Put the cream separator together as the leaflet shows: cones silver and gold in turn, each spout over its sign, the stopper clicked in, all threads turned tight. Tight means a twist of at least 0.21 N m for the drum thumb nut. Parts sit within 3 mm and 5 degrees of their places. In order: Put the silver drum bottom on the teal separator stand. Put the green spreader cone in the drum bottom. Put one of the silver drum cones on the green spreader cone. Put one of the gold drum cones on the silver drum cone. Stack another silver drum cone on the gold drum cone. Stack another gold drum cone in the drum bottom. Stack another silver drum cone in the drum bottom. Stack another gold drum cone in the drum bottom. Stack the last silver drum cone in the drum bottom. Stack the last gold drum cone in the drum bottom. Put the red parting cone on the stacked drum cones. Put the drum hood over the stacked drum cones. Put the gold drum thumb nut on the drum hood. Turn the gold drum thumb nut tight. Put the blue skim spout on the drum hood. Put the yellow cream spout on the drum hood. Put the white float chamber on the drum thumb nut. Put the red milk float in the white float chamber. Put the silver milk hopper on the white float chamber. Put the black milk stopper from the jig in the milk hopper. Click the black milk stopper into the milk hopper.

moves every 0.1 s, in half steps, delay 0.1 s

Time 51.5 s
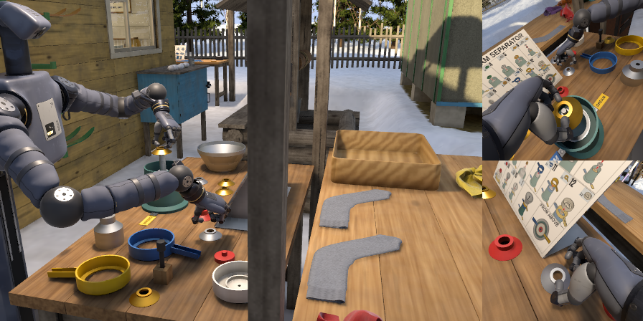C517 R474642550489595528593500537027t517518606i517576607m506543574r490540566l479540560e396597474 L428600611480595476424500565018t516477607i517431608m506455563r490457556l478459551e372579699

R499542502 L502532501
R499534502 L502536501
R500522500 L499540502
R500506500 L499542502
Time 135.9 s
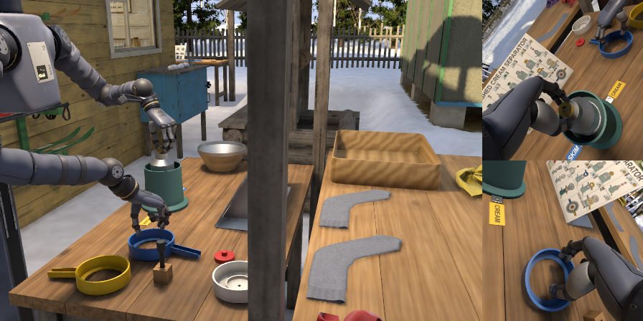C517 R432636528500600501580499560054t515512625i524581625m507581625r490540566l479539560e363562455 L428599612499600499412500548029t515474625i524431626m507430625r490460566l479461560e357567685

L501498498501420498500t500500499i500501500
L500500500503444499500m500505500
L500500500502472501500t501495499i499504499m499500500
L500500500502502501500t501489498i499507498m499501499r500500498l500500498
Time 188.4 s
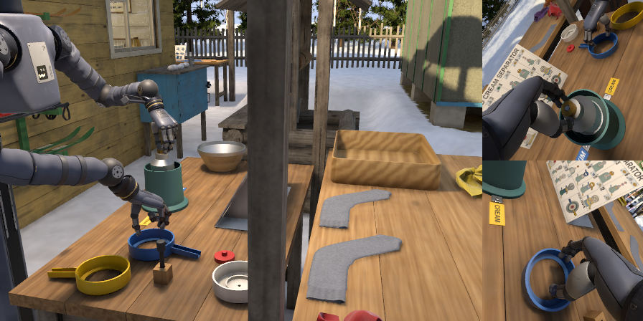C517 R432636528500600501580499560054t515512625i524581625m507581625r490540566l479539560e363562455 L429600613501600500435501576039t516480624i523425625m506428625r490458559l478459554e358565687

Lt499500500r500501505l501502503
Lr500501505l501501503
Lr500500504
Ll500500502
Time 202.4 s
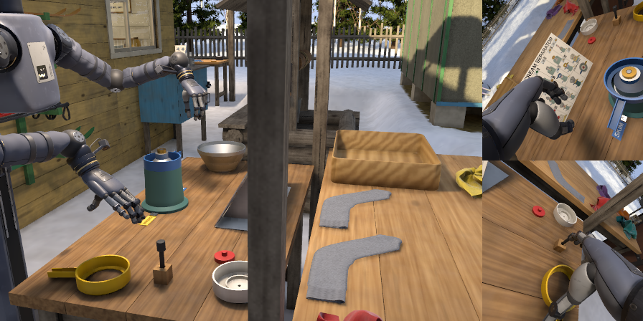C517 R415620505501600500589499455096t515465607i521629608m504630609r487630605l470622587e352554447 L453577646500600499436501577040t515480624i523426625m506426625r490460566l479461559e368550694

R494528452500538500500
R495528455500538500500
R493532457499538502500
R495534458499538502500
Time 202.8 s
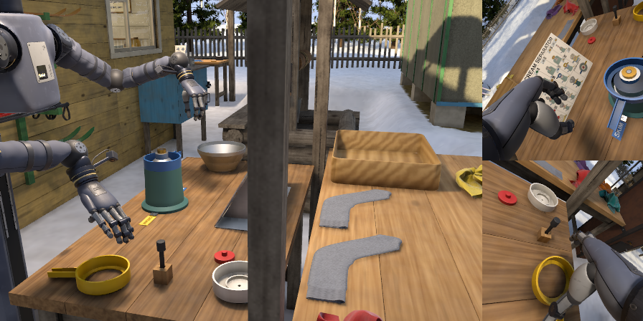C517 R414626494500600500572500431096t515465607i521629608m504630609r487630605l470622587e349556448 L453577646500600499436501577040t515480624i523426625m506426625r490460566l479461559e368550694

R496536463500538500500
R497536469500534500500
R498532482500526500500
R500524490498520499500
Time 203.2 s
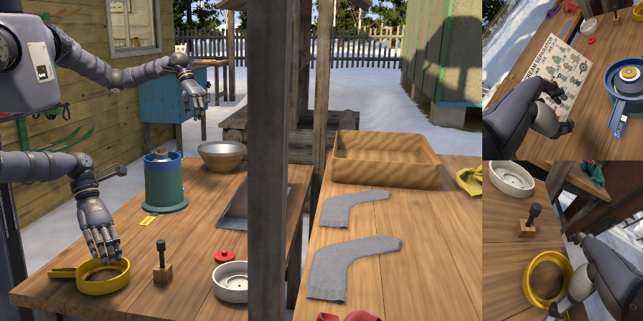C517 R413634488500600500553500415096t515465607i521629608m504630609r487630605l470622587e348561451 L453577646500600499436501577040t515480624i523426625m506426625r490460566l479461559e368550694

R499512497
R500504500
R500500500500500500500
hold
R500502500
R497522501e505504503
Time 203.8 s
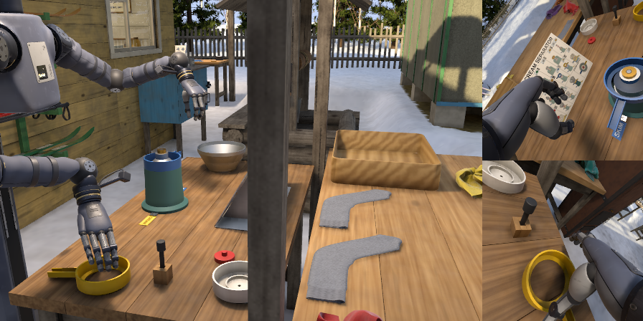C517 R413635487500600500549500413096t515465607i521629608m504630609r487630605l470622587e348563453 L453577646500600499436501577040t515480624i523426625m506426625r490460566l479461559e368550694

R496542502502500501500
R499546502
R499540502
R500524500
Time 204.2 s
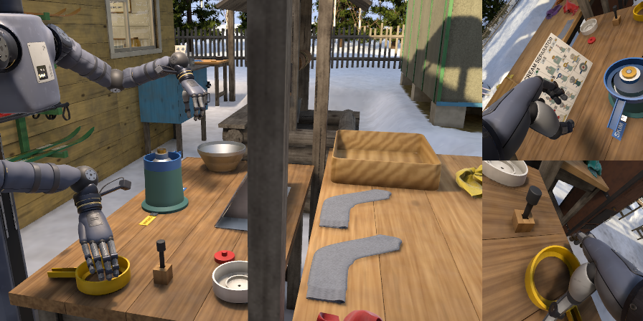C517 R412644488500600501549501413096t515465607i521629608m504630609r487630605l470622587e348566455 L453577646500600499436501577040t515480624i523426625m506426625r490460566l479461559e368550694

hold
hold
Rt500504503i500497503m500495504r500496504l501495505
Rt500506505i500496504m500494505l501494506
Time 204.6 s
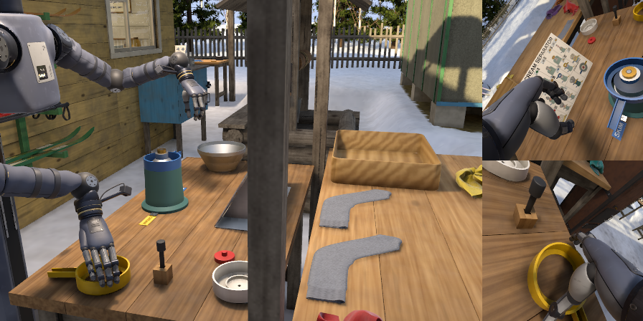C517 R413645488500600500549500413096t515465608i521628608m504629610r487629606l471621589e348566456 L453577646500600499436501577040t515480624i523426625m506426625r490460566l479461559e368550694

Ri500496504m500494505r500495504l501494506
Rt500503503i500495504m500494504r500494504l500495504
Rt500502502i500494504m500494504r500495504l500495504
Rt500502501i500494504m500494504r500496504l500495504
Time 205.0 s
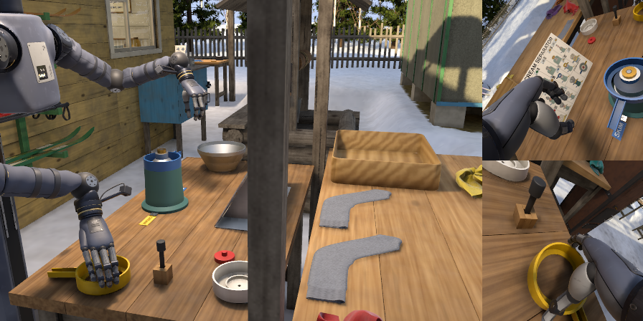C517 R412645488500600500549500413096t515471614i521621614m504620617r488621612l472609599e348566455 L453577646500600499436501577040t515480624i523426625m506426625r490460566l479461559e368550694

Rt500503502i500495504m500495504r500496503l500491506
Rt500504502i500496503m500495503r500494504l500493504
Rt500505503i500496503m500497501r500494504
Rt500499500i500495504m500500499r500495503l500496502
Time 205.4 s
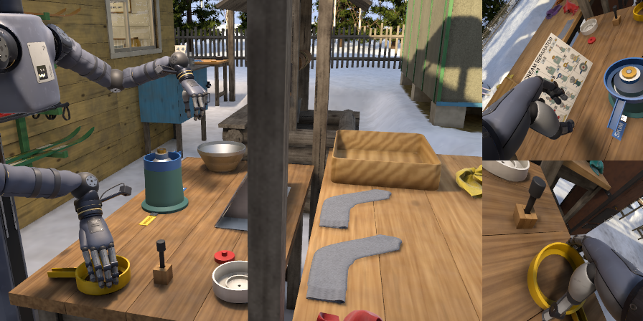C517 R412645488500600500549500413096t516476616i521617618m504617619r488616617l473599605e348566455 L453577646500600499436501577040t515480624i523426625m506426625r490460566l479461559e368550694

Rt500503502i500497501m500497501l499509495
Rt499512504i500492502m500493502
Rt500523508i500489503m500491503
Rt499523507i500488504m500491502r500497501
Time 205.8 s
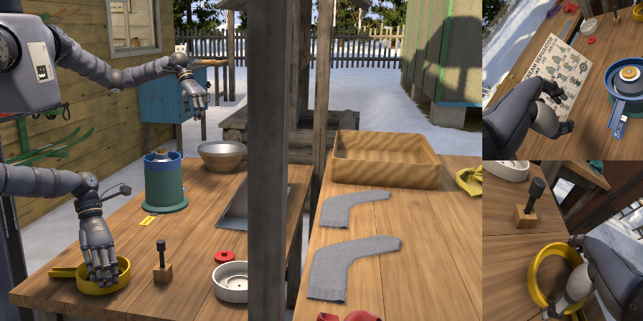C517 R412645488500600501549501413096t517477617i521616618m504617619r487616617l472607600e348566455 L453577646500600499436501577040t515480624i523426625m506426625r490460566l479461559e368550694

Rt498521506m500490502r501495502
Rt497521506
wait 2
R499484502500496500500
R501466506500488500500
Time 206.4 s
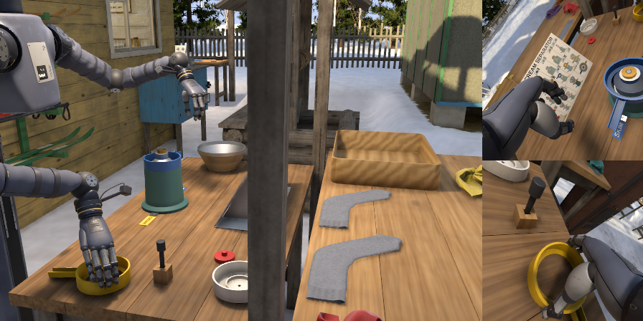C517 R412643488500600501551501414096t516477617i521616618m504617619r488615617l472608600e348566455 L453578646500600499436501577040t515480624i523426625m506426625r490460566l479461559e368550694

R510456514498478499500t498520506m501489503
R517458524498468499500
R522462532500464500500
R522464535501462503500
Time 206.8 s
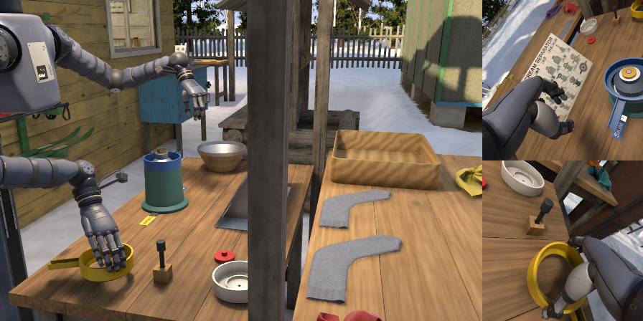C517 R415635493500600500567500426096t516477617i521616618m504617620r488615617l472608600e350561452 L453577646500600499436501577040t515480624i523426625m506426625r490460566l479461559e368550694

R524466536500462500500
R524468536500462500500
R524470539500464500500t497519506e523484491
R524470539500464500500e523486494
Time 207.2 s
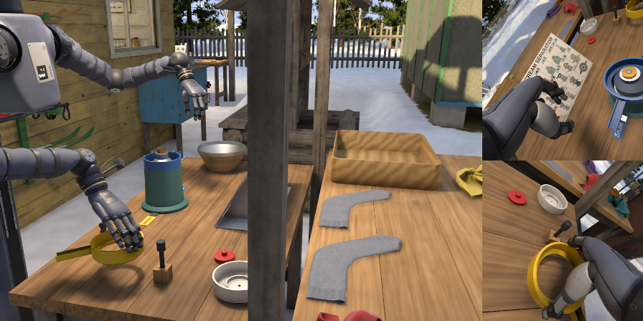C517 R421628502500600500587500451096t516477617i521615618m504616620r488615617l472608600e354558450 L453577646500600499436501577040t515480624i523426625m506426625r490460566l479461559e368550694

R526470537500462500500
R526472537502462501500
R524472539502464501500
R524472539500464500500
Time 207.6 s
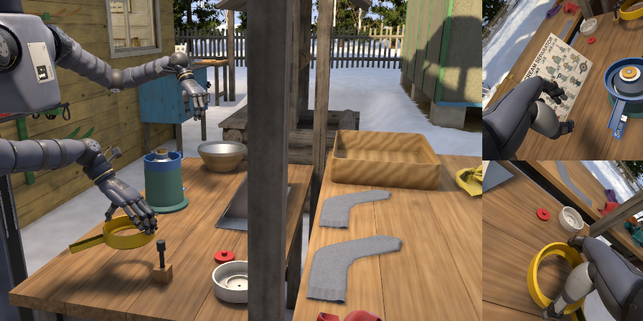C517 R427621510499600500597501477096t515477617i521615618m504616620r488615617l472608600e358556449 L453577646500600499436501577040t515480624i523426625m506426625r490460566l479461559e368550694

R526472540500462500500
R526474540500462500500
R526474540500464500500
R526474540500464500500i498488504
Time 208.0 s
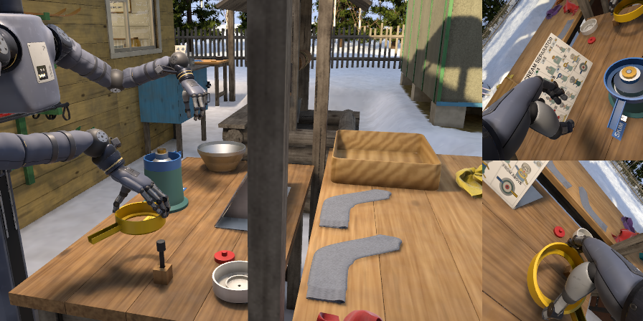C517 R432617517499600499600501502096t515477617i521615618m504616620r488615617l472608600e363555450 L453577646500600499436501577040t515480624i523426625m506426625r490460566l479461559e368550694

R524474539502464501500
R522476535502466501500
R518482527501474498500
R514488519501484498500
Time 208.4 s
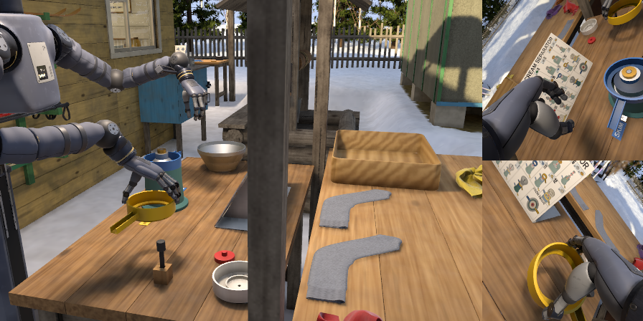C517 R437612525499600499596501527096t515477617i521615618m504616620r488615617l472608600e369553451 L453577646500600499436501577040t515480624i523426625m506426625r490460566l479461559e368550694

R505494511500492500500e512492501
Rt498518506m501489503r501496501
hold
hold
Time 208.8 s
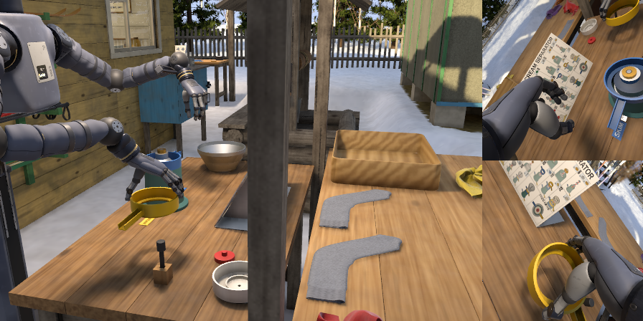C517 R437611526499600499596501529096t515476617i521615618m504616620r488615617l472608600e370552452 L453577646500600499436501577040t515480624i523426625m506426625r490460566l479461559e368550694

hold
Rr501498501
R500508500e500510500 L500508500e501512498
R500524500e500524500 L500524500e501528498
R500540500e500538500 L500540500e501538498
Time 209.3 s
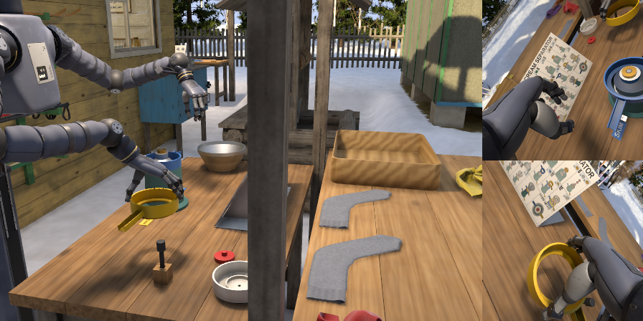C517 R437614526499600499596501529096t515476617i521615618m504616620r488615617l472608600e370555452 L453580646500600499436501577040t515480624i523426625m506426625r490460566l479461559e368553694

R500548500e499544502 L500550500e500542500
R500548500e499544502 L500550500e500544500
R500542500e500542500 L499542502e500542500
R500540500t499518505r500496501e500540500 L499540502e501540498
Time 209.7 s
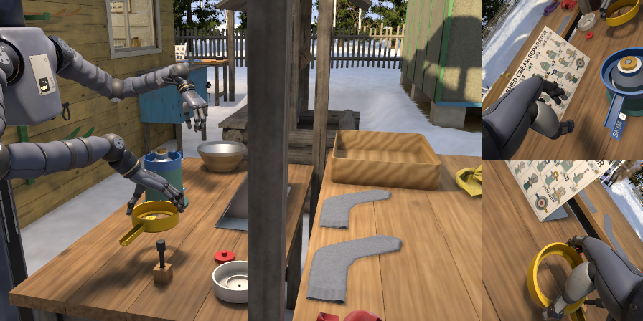C517 R437624526499600499596501529096t515476617i521615618m504616620r488615617l472608600e370564452 L453590646500600499436501577040t515480624i523426625m506426625r490460566l479461559e368562694

R500538500e500538500 L498538499e503538499
R500534500e501538498 L500534500e503538499
R500524500e502534497 L500524500e504534501
Rm501488503r501497501
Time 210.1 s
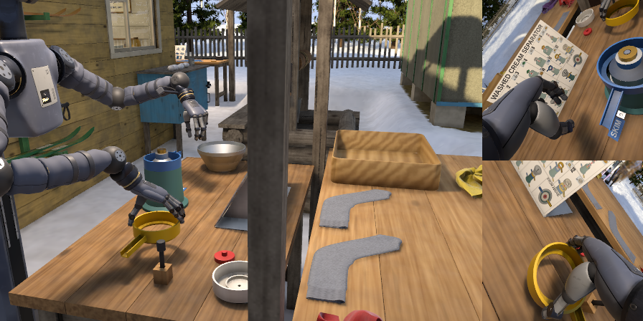C517 R438631526499600499596501529096t516477617i521615618m504616620r487615617l472608600e370572452 L453598646500600499436501577040t515480624i523426625m506426625r490460566l479461559e368570694

hold
hold
Rt497516505i499487505m501487503
hold
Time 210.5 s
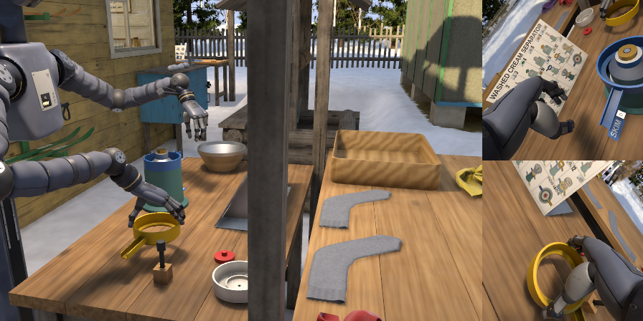C517 R437631526499600499596501529096t516477617i521615618m504616620r488615617l472608600e371573452 L453598646500600499436501577040t515480624i523426625m506426625r490460566l479461559e368570694

R501494503 L503502507500498500500m501499500
R498470511500498500500 L509506523500490500500t500494500i500503500m501502500r500500499
R497444525 L514510543502482501500t500499500i501500500m501500500r499500500
R494430547500496500500t496516505 L519516564502474501500t500493499i500504500m500503500r500500499l500500499
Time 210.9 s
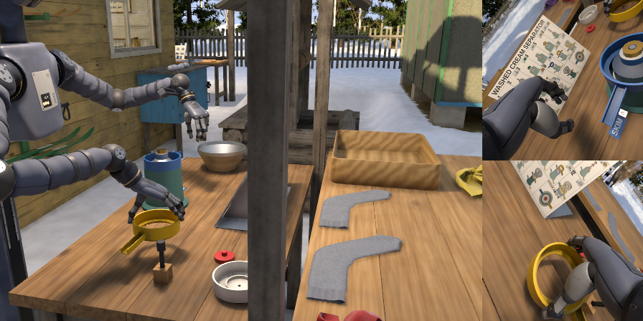C517 R437623530500600500595501530096t516477617i521615618m504616620r488615617l472608600e372572452 L455599652500600500429500570036t515477624i524427625m507426625r490460566l479461559e367570695

R491424569 L524518577500468500500t500503500i500499500m500500501r500500501l500500501
R491426581500496500500 L527520581500464500500
R490432588500496500500 L525522583501462498500l501500501
R490436593500496500500 L527522584501464498500
